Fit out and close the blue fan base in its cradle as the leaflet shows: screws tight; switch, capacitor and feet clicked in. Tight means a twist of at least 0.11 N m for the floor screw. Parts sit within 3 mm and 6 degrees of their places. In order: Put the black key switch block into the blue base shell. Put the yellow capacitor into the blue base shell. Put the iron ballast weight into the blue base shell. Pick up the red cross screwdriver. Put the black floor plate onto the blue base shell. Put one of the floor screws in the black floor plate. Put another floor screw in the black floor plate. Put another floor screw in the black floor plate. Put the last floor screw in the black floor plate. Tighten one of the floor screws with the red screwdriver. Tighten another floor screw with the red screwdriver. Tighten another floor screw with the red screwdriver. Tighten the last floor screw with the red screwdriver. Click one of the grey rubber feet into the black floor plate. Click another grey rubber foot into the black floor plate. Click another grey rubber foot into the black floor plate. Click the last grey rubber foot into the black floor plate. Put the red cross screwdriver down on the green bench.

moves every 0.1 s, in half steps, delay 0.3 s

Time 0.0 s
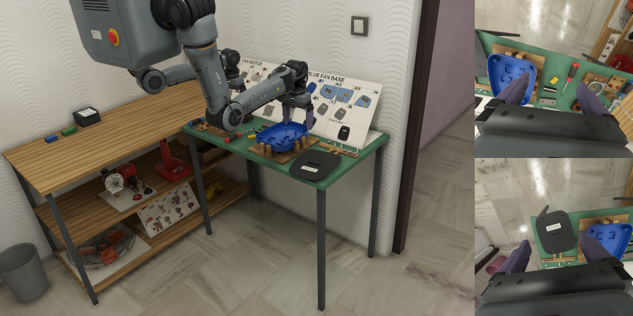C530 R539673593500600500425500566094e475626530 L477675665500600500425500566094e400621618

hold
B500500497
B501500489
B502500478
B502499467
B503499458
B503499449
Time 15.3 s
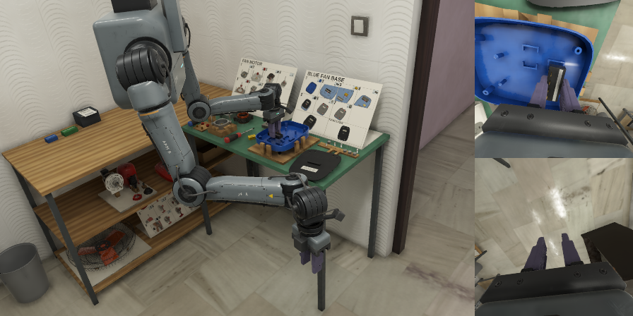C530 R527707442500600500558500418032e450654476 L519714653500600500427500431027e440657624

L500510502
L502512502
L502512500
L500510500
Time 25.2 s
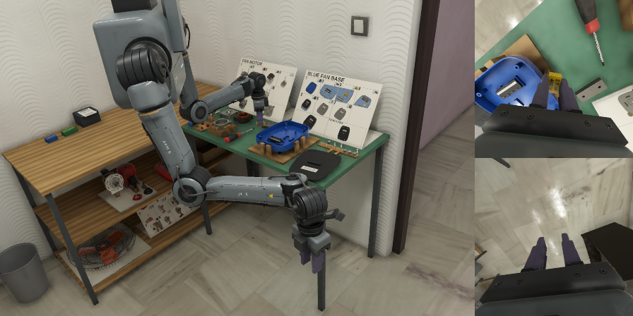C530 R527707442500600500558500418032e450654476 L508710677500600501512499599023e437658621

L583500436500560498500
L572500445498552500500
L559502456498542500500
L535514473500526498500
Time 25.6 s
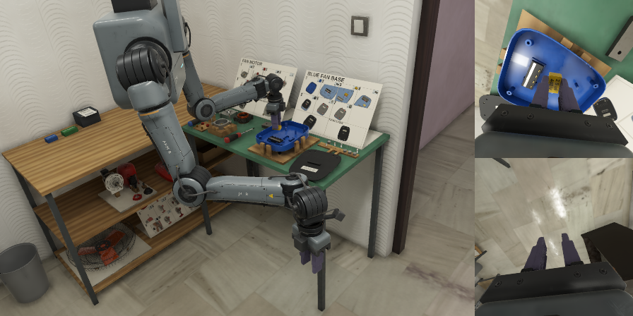C530 R527707442500600500558500418032e450654476 L526710663500600500556500583023e446657622

L513522489500512498500
L500516498
L500506500
hold
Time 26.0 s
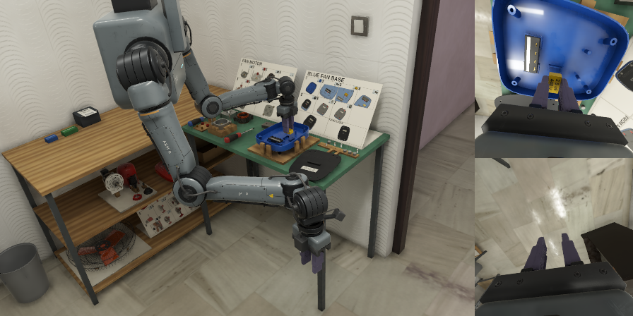C530 R527707442500600500558500418032e450654476 L535712656500600500572500569023e451655624

L500500500
hold
hold
hold
hold
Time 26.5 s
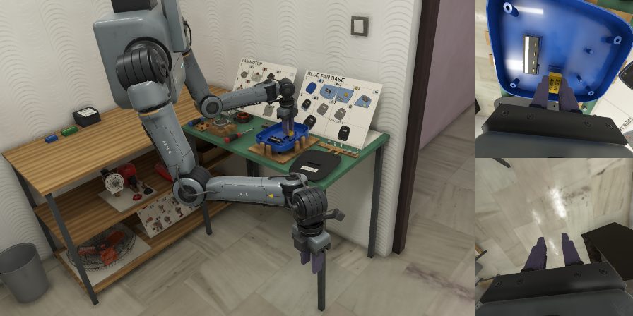C530 R527707442500600500558500418032e450654476 L535713656501600500572500569023e451655624

L500502500
L500508500
L498510500
L498510502500500502500
L498512502
L500512500
L500512500
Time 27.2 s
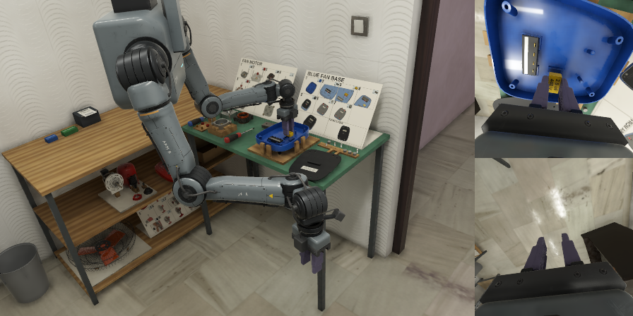C530 R527707442500600500558500418032e450654476 L535715656500600500572500569023e451655625

L500510500
L500510500
hold
L498504500
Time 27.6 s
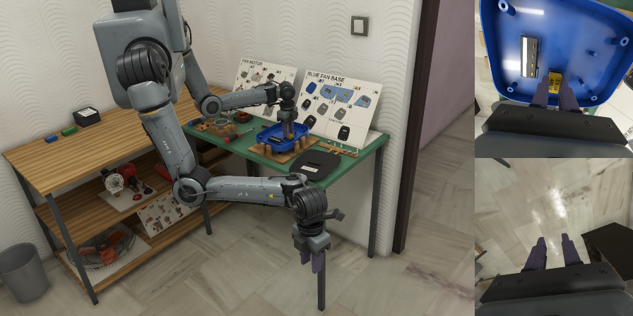C530 R527707442500600500558500418032e450654476 L535717656500600500572500569023e451655625

hold
hold
L500508500
L500512500
L498514500
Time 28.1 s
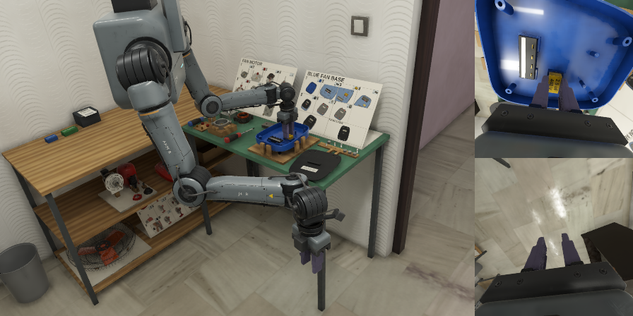C530 R527707442500600500558500418032e450654476 L535718656500600500572500569023e451655625

L498514500
L498512500
L498508500
L498504500
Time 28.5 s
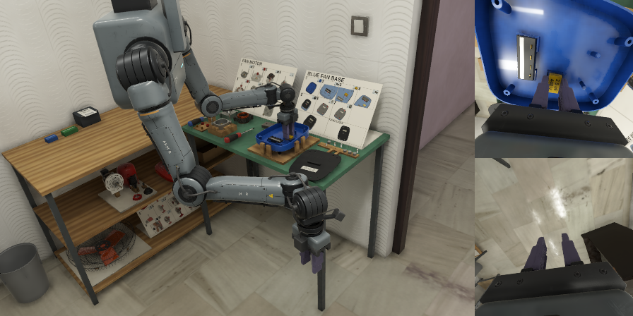C530 R527707442500600500558500418032e450654476 L535720657500600500572500569023e451655626

L498500500
L498498500
hold
hold
L498500500500498500514
L498500500500498500512
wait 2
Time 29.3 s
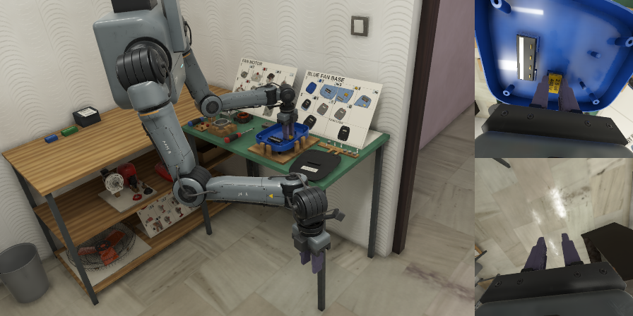C530 R527707442500600500558500418032e450654476 L535720657500600500573500569023e451655626

hold
hold
L502494500
L500470502
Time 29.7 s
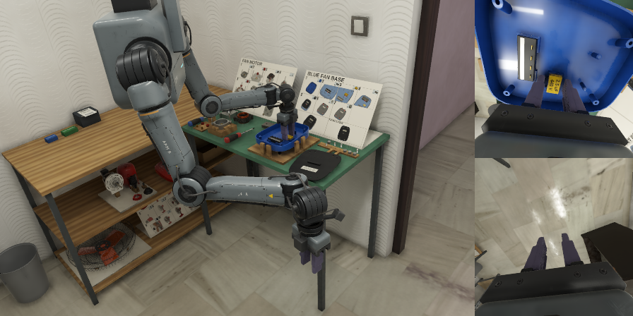C530 R527707442500600500558500418032e450654476 L534720657500600500572500569037e451655626

L497450512500500500525
L488458545500498500500
L478476582500494500500
L472490602500492502500
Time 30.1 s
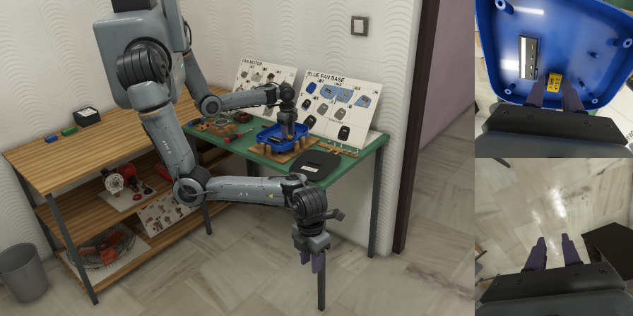C530 R527707442500600500558500418032e450654476 L534717657500600500572500569035e451655625

L469498606500492502500
L471500606500494500500
L471498606502494500500
L469498607502492500500
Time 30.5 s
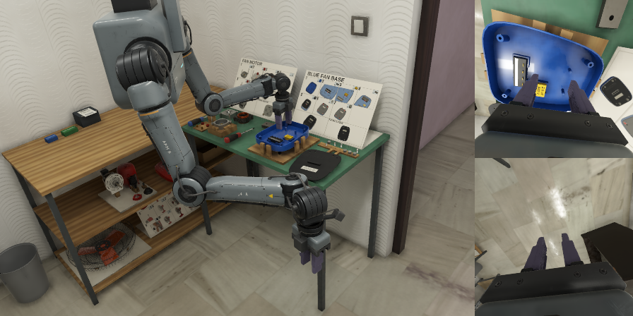C530 R527707442500600500558500418032e450654476 L529711675500600500569501573060e453654631

L469500607500492500500
L472506604500492500500
L474514596502494500500
L482540563
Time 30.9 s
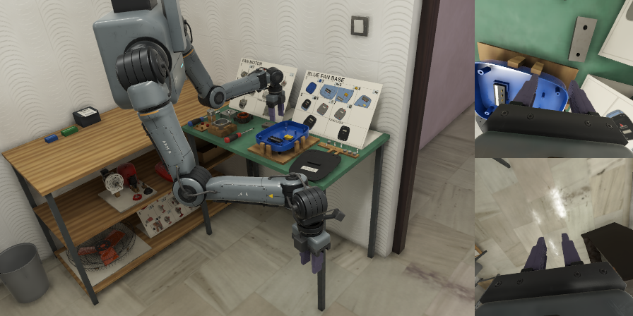C530 R527707442500600500558500418032e450654476 L523711698499600500565501576060e456649643

L491562527
L498560504
L500540500500498498500
L500518500
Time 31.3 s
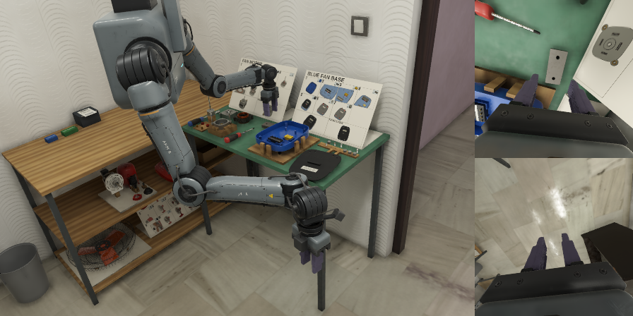C530 R527707443500600500558500418032e450654476 L518717715499600500562501578060e457644654

hold
L500502498
hold
hold
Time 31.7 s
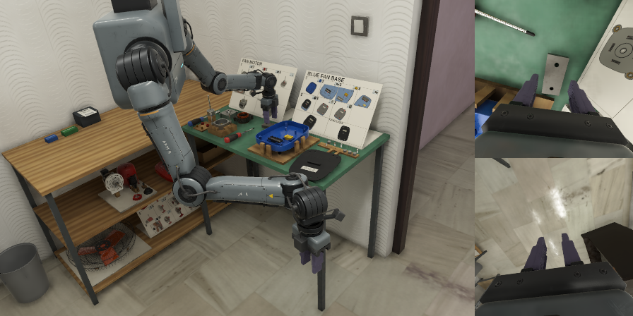C530 R527707442500600500558500418032e450654476 L518724716500600500561500579060e457643656

hold
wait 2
L500516500500502500500
L500532500
L502532500502502500500
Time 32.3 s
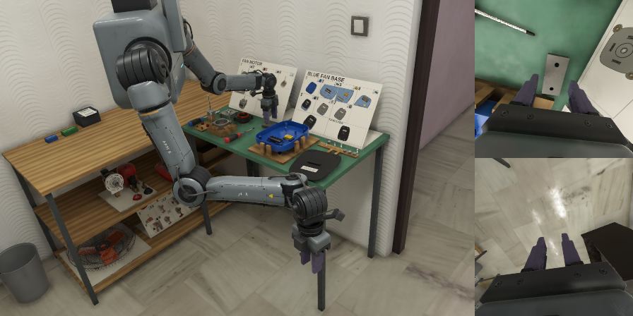C530 R527707442500600500558500418032e450654476 L518724715500600500561500579060e457643656

L502526500
L500522500500500500500
L500520500
L500512500
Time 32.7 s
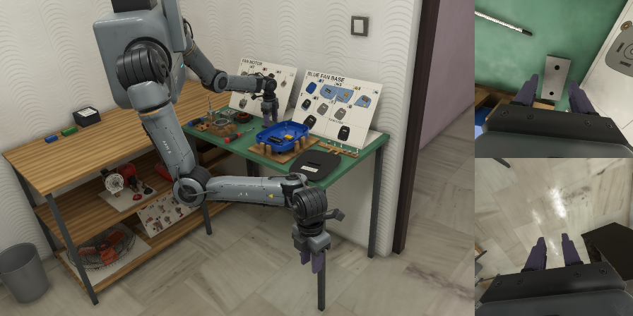C530 R527707442500600500558500418032e450654476 L518730715500600500563500578060e459641657

hold
hold
L500500500500500500460
L500500500500500500460
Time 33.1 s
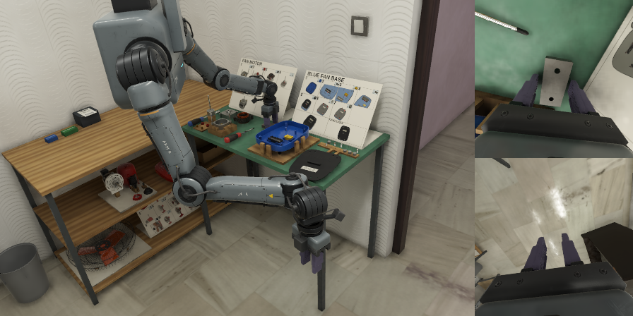C530 R527707442500600500558500418032e450654476 L518734715500600500563500578060e460639659

L500500500500500500460
hold
L500500500500500500460
L500500500500500500490
L500500500500500500490
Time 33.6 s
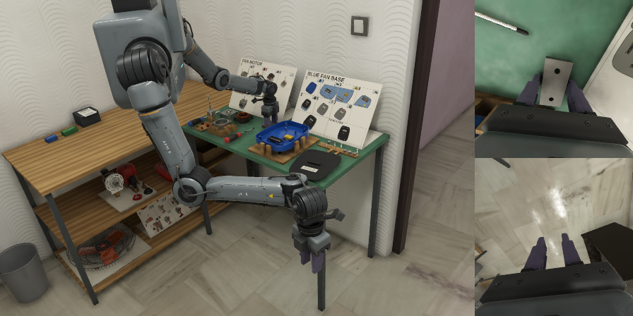C530 R527707442500600500558500418032e450654476 L518734715500600500563500578044e460639659

L500500500500500500490
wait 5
L500474500
L500446500
L502418502
L506402499
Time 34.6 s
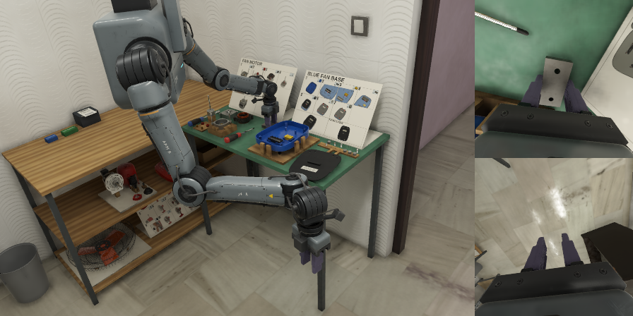C530 R527707442500600500558500418032e450654476 L518732715500600500563500578044e459640658

L517410474500502500500
L529434447500506500500
L540464422500508500500
L545486412500508500500
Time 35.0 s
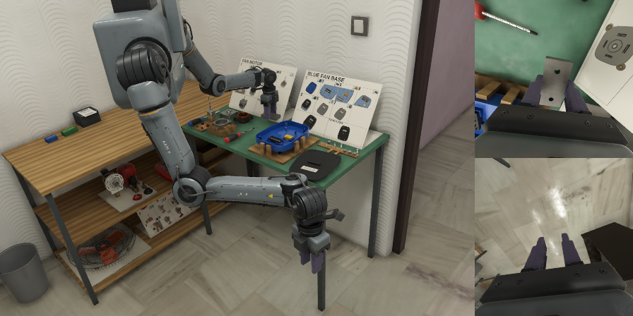C530 R527707442500600500558500418032e450654476 L519714713500600500563500578044e456646651

L547496408500508500500
L547496410498508500500
L547496410498508500500
L544496416500508500500
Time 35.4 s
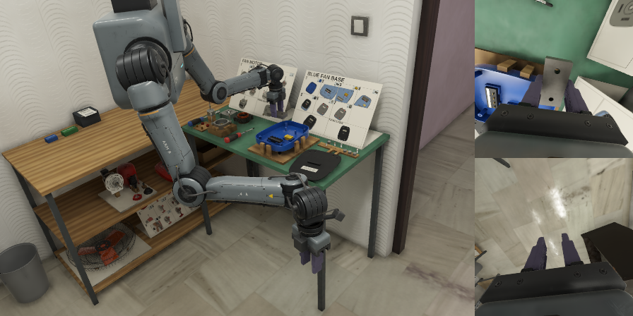C530 R527707442500600500558500418032e450654476 L528710694500600501568500574044e457649641

L535502431500506500500
L525506452500504500500
L515514475
L507520493
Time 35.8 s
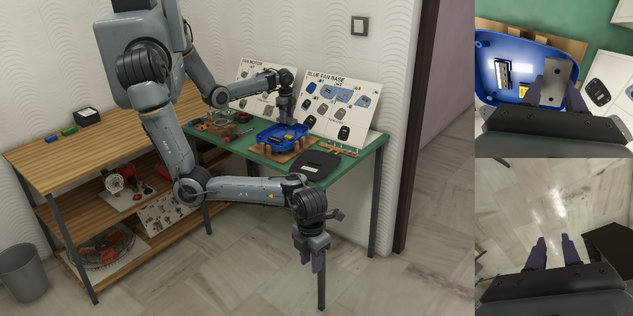C530 R527707442500600500558500418032e450654476 L537710676500600500572500570044e459651634

L500514500
hold
hold
hold
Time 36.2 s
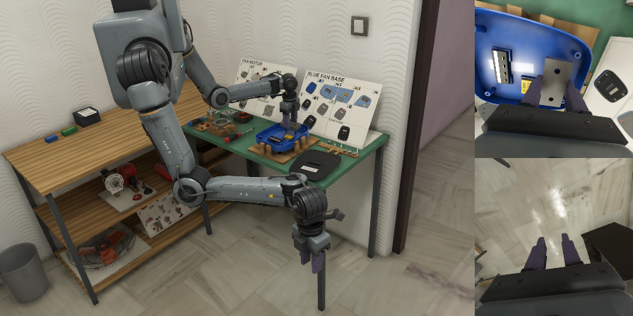C530 R527707442500600500558500418032e450654476 L539714673500600500572500569044e459651634

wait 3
L502500502
L502504502500502500500
L500506502
L500508500
L500510500498500498500
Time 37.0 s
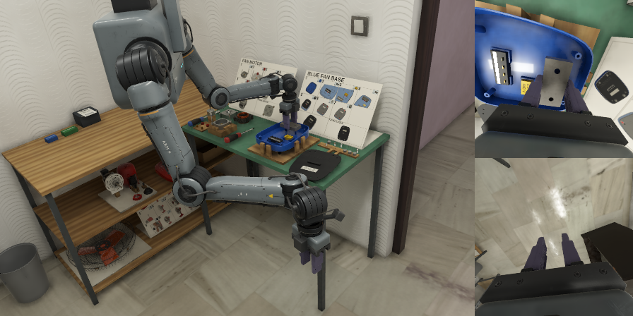C530 R527707442500600500558500418032e450654476 L539714673500600500572500569044e459650635

L502508500
L500508500500500500500
L502508502e498500498
L502508502
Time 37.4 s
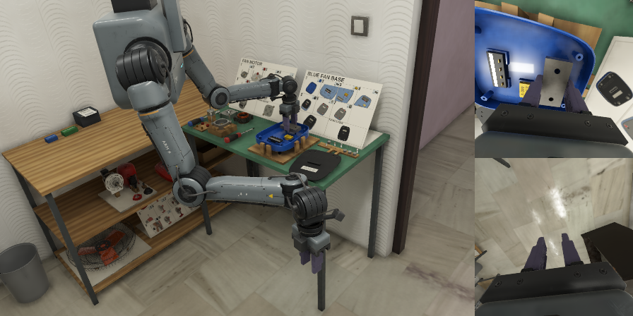C530 R527707442500600500558500418032e450654476 L539717673501600499573500569044e459650635

L500508500
L500508500
L500508500
L502506500
